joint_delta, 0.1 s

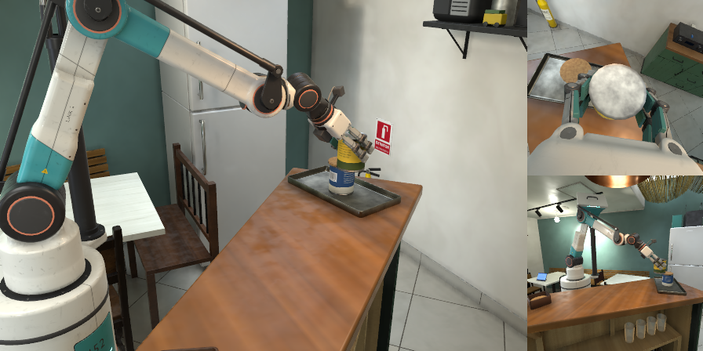R joints -40 24 120 16 45 158, 605 537 181, 42 59 -69, 82 -58 0, 74. Torso joints 351. Camera 786 -704 594, -31 88 -37, 94 33 0

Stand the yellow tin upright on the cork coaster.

R468522481507495494491
